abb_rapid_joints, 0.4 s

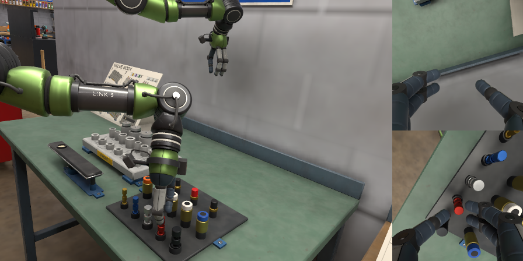R joints 0 5 83 -35 -98 -75, 478 -273 70, 2 6 -100, 29 96 6, 23, tips 0 -20 145, 12 19 146, -12 19 146. L joints 1 55 42 -40 -101 -88, 744 301 312, 0 0 -100, -17 99 0, 53, tips 0 36 146, 12 -34 147, -12 -34 147. Torso joints 837. Base. Camera 400 -798 440, 24 92 -32, 97 -23 9
T_ROB_R: MoveAbsJ [-0.3,5.0,82.7,-35.0,-98.1,-74.7], vmax, fine, tool0;
T_ROB_R: g_MoveTo 22.6;
T_ROB_R: Set_thumb [0.0,-20.4,145.2];
T_ROB_R: Set_index [11.5,19.3,146.4];
T_ROB_R: Set_middle [-11.5,19.3,146.4];
T_ROB_L: MoveAbsJ [1.0,54.6,42.3,-40.1,-100.8,-87.6], vmax, fine, tool0;
T_ROB_L: g_MoveTo 52.9;
T_ROB_L: Set_thumb [0.0,35.7,145.5];
T_ROB_L: Set_index [11.5,-34.0,146.6];
T_ROB_L: Set_middle [-11.5,-34.5,146.6];
Set_torso [836.8];
Set_base [0.0,0.0,0.0];

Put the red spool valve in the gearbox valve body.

T_ROB_R: MoveAbsJ [-0.2,5.5,79.2,-34.8,-95.5,-73.0], vmax, fine, tool0;
T_ROB_R: g_MoveTo 22.8;
T_ROB_R: Set_thumb [0.0,-20.7,145.3];
T_ROB_R: Set_index [11.5,19.7,146.5];
T_ROB_R: Set_middle [-11.5,19.7,146.5];
T_ROB_L: MoveAbsJ [1.0,54.5,42.4,-40.1,-100.8,-87.6], vmax, fine, tool0;
T_ROB_L: g_MoveTo 53.6;
T_ROB_L: Set_thumb [0.0,36.6,145.5];
T_ROB_L: Set_middle [-11.5,-35.4,146.7];
Set_base [0.1,0.0,0.0];
